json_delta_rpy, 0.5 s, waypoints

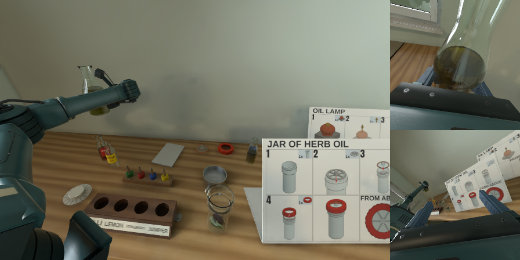R 326 -409 310, 60 80 -7, 72 -57 -39, 110. L 407 705 294, -21 93 -31, 98 21 -1, 73. Base. Head 30 30. Camera 108 46 498, 75 43 -50, 50 -87 0

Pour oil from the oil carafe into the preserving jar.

{"right": {"position": {"x": -0.3, "y": -0.8, "z": -0.4}, "rotation": {"roll": 0.1, "pitch": 0.0, "yaw": 0.0}}, "left": {"position": {"x": -0.3, "y": -1.1, "z": 1.9}, "grip": 0.57}, "base": {"forward": -26.9, "left": -65.5, "turn_left": 8.3}}
